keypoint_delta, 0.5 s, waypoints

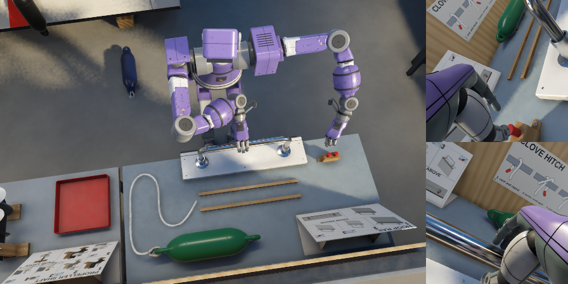R 107 1478 570, 11 96 -25, 5 -26 -96, 48, tips 16 15 124, 21 78 125, 5 78 125, -13 79 121. L 530 1542 599, 8 95 -30, 57 20 79, 15, tips 16 -24 124, 16 -64 124, 6 -44 74, -10 -40 65. Base. Camera 1689, -3 93 37, 100 3 0

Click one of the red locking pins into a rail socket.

R472415489500500505500498496t500500500i500500500m499500500r500500500 L478515476546492521550498506t500501501i500493501m500500501r500500501 B500500500
